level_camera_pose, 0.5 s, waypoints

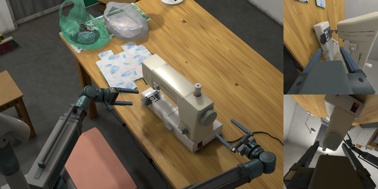R 281 1439 1105, -54 17 83, -76 34 -56, 80. L -118 1514 1367, 82 48 32, 45 -88 18, 65. Camera 1668, -4 74 67, 100 5 0
R570860526446517583424534444080 L471878592582548532545412518065

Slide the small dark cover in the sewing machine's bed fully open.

L470878592582547532544412517080
